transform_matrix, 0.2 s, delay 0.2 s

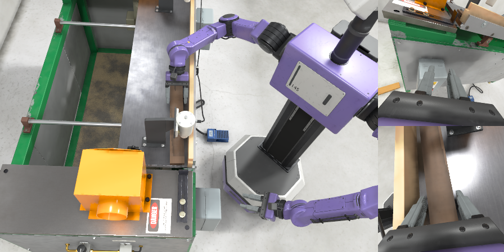R 425 -412 915, 38 41 -83, 74 -68 0, 66. L 522 85 854, 35 -81 -46, -87 -47 15, 31. Camera 991 143 2039, -39 -32 -86, -71 70 6
right matrix: 0.561 0.737 0.377 0.425 0.614 -0.676 0.408 -0.412 0.555 0.003 -0.832 0.915; gripper: 0.066
left matrix: 0.337 -0.872 0.355 0.522 -0.350 -0.466 -0.813 0.085 0.874 0.150 -0.462 0.854; gripper: 0.031

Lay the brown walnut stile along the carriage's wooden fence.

right matrix: 0.562 0.736 0.378 0.426 0.612 -0.677 0.408 -0.412 0.556 0.003 -0.831 0.935
left matrix: 0.427 -0.771 0.472 0.511 -0.386 -0.627 -0.676 0.084 0.818 0.106 -0.566 0.744; gripper: 0.020
